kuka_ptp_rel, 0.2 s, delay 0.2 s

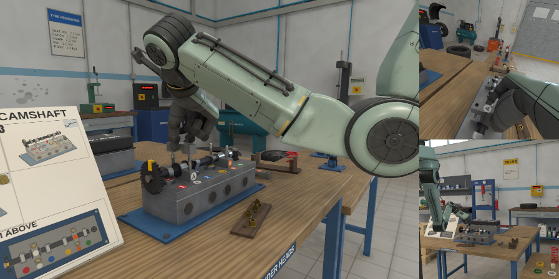R joints -41 15 106 -47 -109 102, 572 213 1023, 41 12 -91, 28 -96 0, 6, tips 20 38 148, 22 73 150, 8 54 76, -14 51 68. Torso joints 747. Camera 11 483 1138, 84 -52 -17, -53 -85 -1

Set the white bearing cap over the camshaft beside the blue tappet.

PTP_REL {A1 -0.01, A2 -0.61, A3 -1.29, A4 0.40, A5 1.33, A6 1.44}
GRIP(0.0)
